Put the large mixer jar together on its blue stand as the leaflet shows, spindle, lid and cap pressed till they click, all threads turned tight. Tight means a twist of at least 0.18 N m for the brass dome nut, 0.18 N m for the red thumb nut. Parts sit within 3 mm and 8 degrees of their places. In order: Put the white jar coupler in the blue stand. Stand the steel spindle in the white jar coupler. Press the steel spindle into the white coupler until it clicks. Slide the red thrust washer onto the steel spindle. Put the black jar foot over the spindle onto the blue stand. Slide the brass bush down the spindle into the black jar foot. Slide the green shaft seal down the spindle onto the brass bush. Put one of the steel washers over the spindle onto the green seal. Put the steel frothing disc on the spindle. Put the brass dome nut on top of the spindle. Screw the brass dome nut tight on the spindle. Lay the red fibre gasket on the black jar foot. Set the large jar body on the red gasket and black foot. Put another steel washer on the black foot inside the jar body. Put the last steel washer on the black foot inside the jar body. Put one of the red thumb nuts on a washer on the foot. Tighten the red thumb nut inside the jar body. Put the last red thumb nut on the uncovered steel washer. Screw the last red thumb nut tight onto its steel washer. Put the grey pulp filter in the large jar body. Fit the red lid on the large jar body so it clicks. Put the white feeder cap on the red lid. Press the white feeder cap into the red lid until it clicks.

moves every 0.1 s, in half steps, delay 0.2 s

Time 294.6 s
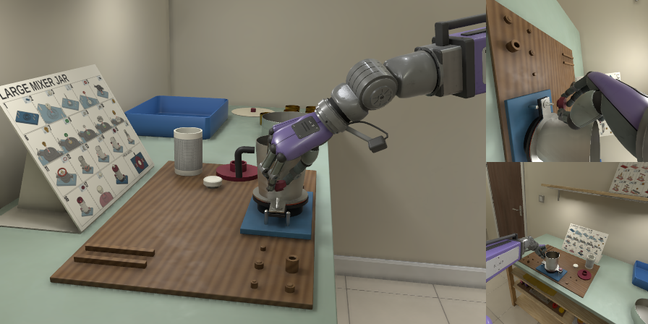C517 R520569457478586546410500457016t516534621i524571623m506561622r492529564l483531556e579519454

R497482473t501500500i500501500r499500500
R493474450t501499500m500501500r499500500
R491470430i500501500r500501500
R488472418t500499500m500502500r500500499
R487482421t500497500i500503500m500504500
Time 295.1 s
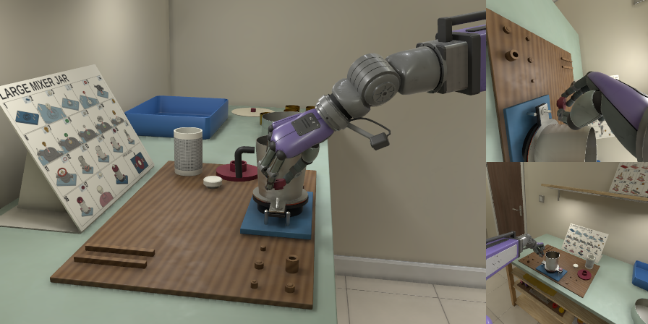C517 R519566451478586546410500457019t516533622i524572623m506561622r491529564l483531556e578516449

R489498441t500496500i500504500m500505500
R496512467t500495500i500502500r500500502l500500502
R500510485t499496500i500499500m500504501r500501507l500499505
Rt499497500i500497500r500501506l500500506
Rt499498500i500496500l500501509
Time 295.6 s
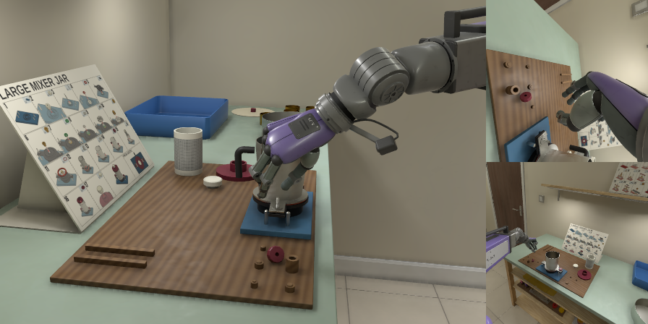C517 R516564433478586547410501457027t516529622i524576623m506566621r492529565l483531557e574515434

Ri500496500m500501501r499502507l500501506
Rr499502507l500501505
Rm500501500r500501504l500501504
Rt500499500r500500502
Rr500500501l500501502
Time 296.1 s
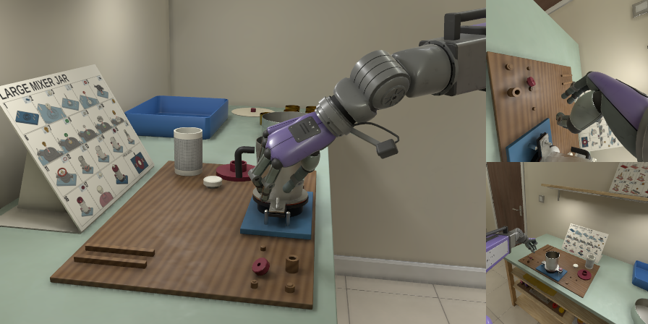C517 R516564432478586546410500457029t515526622i524571623m506569623r491531576l482531566e574515433

R498500501500502500500t500498500i500501500m500502500l500501502
R490510493500510500500t500495500i500504499m500505500
R479522483500522500500t500495500i500505499m500505500
R467536469500538500500i500504500
R455548459500550500500
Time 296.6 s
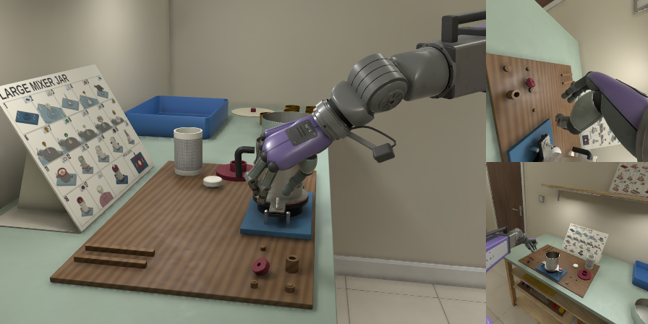C517 R515565431479586547409500459033t515523622i524572623m506572623r491531578l482533570e572516432

R449556455500556500500
R453560457501554502500
R466552467501542502500
R480538478500528500500
R494528492500514500500
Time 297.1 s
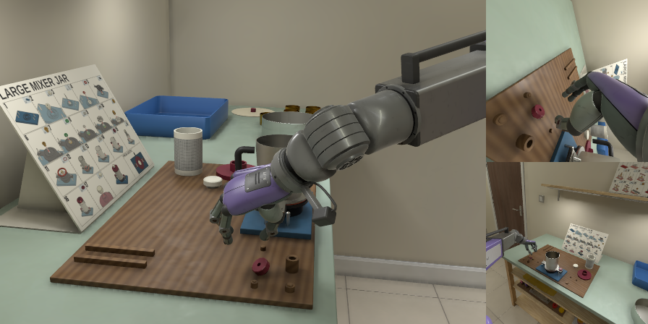C517 R504579421502586552400500503040t515520622i524576623m506575623r491531578l482533570e553528409

R503520501
R506508504
hold
R509500505
R512502508
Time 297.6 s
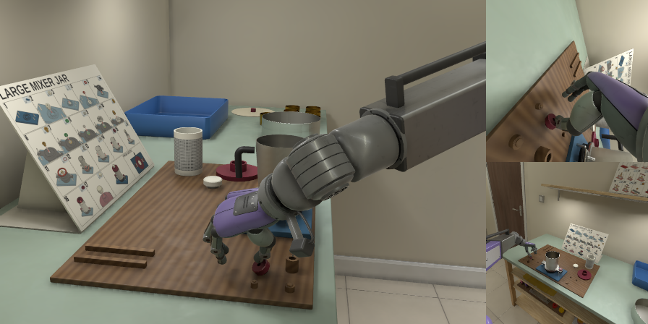C517 R502586418509585551401500516040t515520622i524576623m506575623r491531578l482533570e547535403

R515502509
R517502508
R517500508
R516498506
R521492502
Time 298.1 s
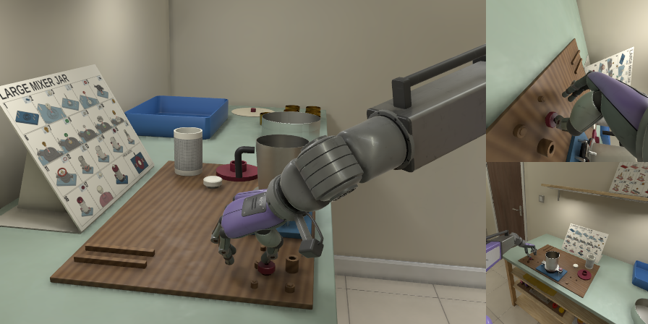C517 R505587420508586551401500516040t515520622i524576623m506575623r491531578l482533570e550536405

R525488498
R525484493
R523484492
R515490495
hold
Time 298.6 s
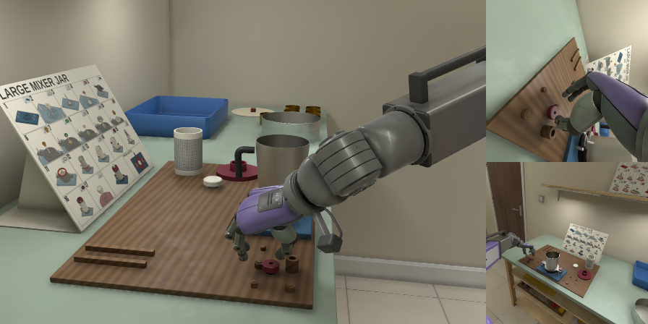C517 R511585419508586551401500516040t515520622i524576623m506575623r491531578l482533570e555534405

hold
hold
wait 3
R503490501500490500500t500501500i500499500m500499500
R505482502500478500500
R508482503500462500500
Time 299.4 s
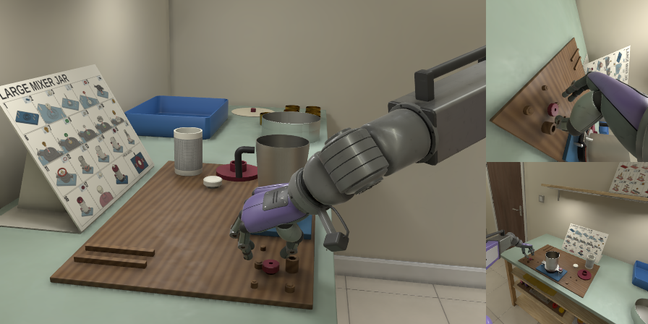C517 R512585418508586551401500516040t515520622i524576623m506575623r491531578l482533570e557533404

R508484503498450501500
R509488505498444501500
R511490504500442500500
R510492507500442500500
R510492507498442501500
